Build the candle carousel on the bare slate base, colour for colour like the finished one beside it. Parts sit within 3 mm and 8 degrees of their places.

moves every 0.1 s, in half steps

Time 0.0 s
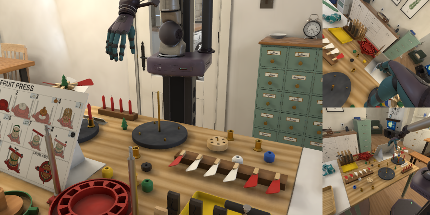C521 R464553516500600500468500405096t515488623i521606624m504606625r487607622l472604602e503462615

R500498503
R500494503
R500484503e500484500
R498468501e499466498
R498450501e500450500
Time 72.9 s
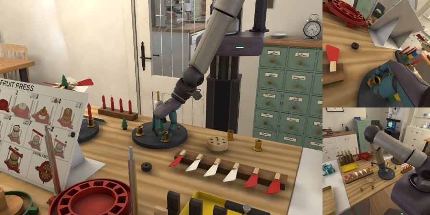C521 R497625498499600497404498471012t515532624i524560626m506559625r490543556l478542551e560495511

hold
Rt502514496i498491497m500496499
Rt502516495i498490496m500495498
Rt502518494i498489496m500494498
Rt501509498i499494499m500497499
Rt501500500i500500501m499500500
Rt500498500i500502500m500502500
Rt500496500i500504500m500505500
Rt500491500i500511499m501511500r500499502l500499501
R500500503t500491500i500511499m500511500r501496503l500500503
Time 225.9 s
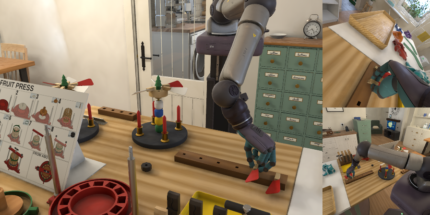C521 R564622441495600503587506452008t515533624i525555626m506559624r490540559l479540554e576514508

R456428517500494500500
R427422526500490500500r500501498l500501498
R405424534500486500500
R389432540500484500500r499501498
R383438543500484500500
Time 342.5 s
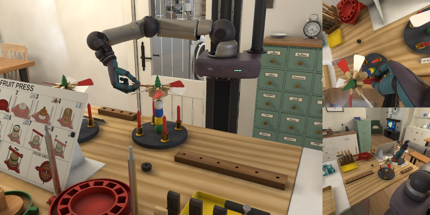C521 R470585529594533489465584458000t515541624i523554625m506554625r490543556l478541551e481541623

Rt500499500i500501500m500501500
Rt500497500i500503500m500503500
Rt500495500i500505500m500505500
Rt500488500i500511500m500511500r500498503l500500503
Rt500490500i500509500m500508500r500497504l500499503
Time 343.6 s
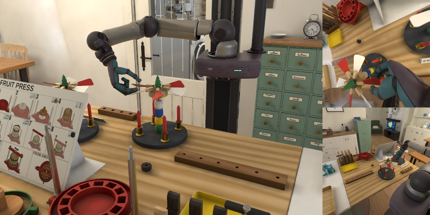C521 R470585529594533489465584458022t515528624i524565625m506565625r490540563l478540557e481541623

Rr500500502l500500502
Rr500500502
R503498503500500500500r500500502
R501498502l501499501
R494496502
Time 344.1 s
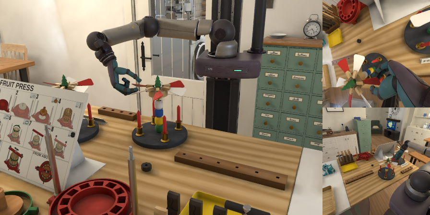C521 R470585530594533489466584458022t515528624i524565625m506565625r490540566l479539560e481541623

R487494500
R480492501
R473492502
R464490504
R459490504
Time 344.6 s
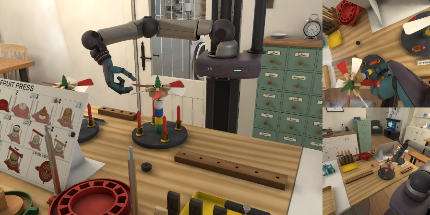C521 R464584530594533489466584458022t515528624i524565625m506565625r490540566l479539560e480541620

R463490503
R473492502
R486494502
hold
hold
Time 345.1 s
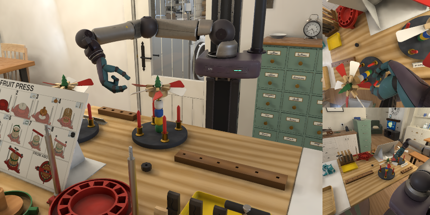C521 R459583530594533490466584458022t515528624i524565625m506565625r490540566l479539560e479541616

R501498502
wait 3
R504486502
R503470503
R504444505
R502422506t500493500i500507500m500507500
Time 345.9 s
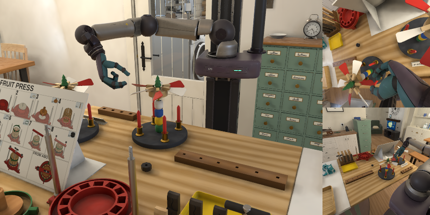C521 R459577530594533489466584458022t515528624i524566625m506565625r490540566l479539560e479539616

R504406507t500481500i500519500m500519500
R505400509
R507398508i500512500
R505400506e509448492
R505410506
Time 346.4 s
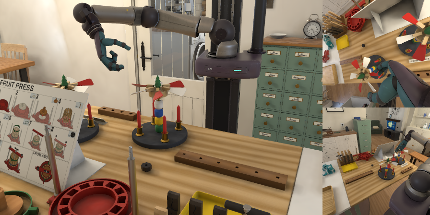C521 R460557532594533489465584458059t515510624i524584625m506584625r490540566l479539560e481529616

R504426505
R504448505
R503468503
R503482503
hold
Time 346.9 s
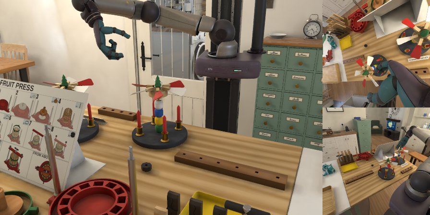C521 R460548532594533489465584458060t515509624i524584625m506584625r490540566l479539560e482524615

hold
hold
hold
hold
hold
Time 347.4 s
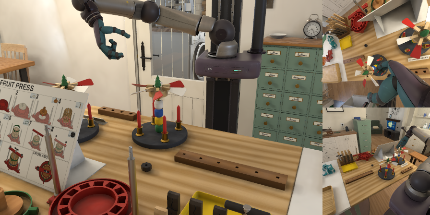C521 R460548532594533490466584458060t515509624i524584625m506584625r490540566l479539560e482524615

hold
hold
hold
hold
hold
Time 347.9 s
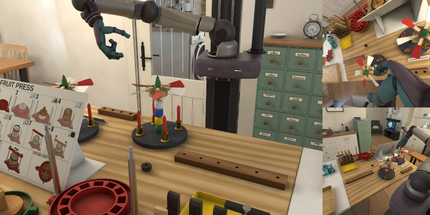C521 R460548532594533490466584458060t515509624i524584625m506584625r490540566l479539560e482524615

done
